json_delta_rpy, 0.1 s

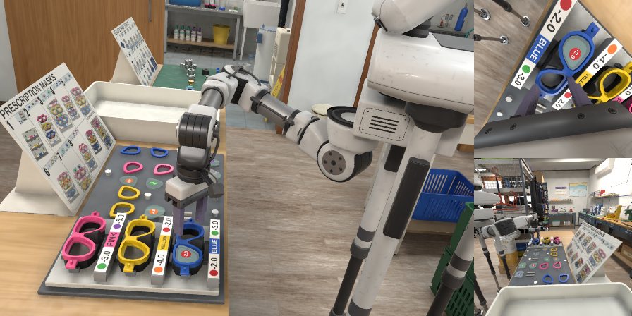R 527 257 83, 0 1 -100, 34 94 0, 55. Base. Camera 252 901 619, 25 -85 -46, -94 -33 11

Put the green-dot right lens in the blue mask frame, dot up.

{"arm": {"position": {"x": 15.1, "y": -14.2, "z": 2.5}, "rotation": {"roll": 0.0, "pitch": 0.0, "yaw": -4.5}}}
